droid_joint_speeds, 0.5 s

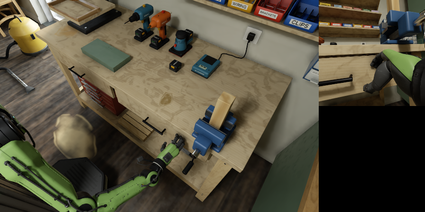R joints -4 46 69 23 83, 544 -466 779, 77 39 -51, 64 -47 61, 64, tips 15 5 124, 22 84 125, 4 86 124, -12 89 121. Torso joints 607. Camera 164 -702 1651, 47 38 -80, 63 -78 -1

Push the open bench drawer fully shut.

[-0.18, 0.14, 0.10, 0.09, 0.10, 0.23, 0.000, 0.000, 0.000, -0.003, 0.011, -0.003, -0.002, 0.006, 0.002, 0.000, 0.000, 0.000, 0.000]
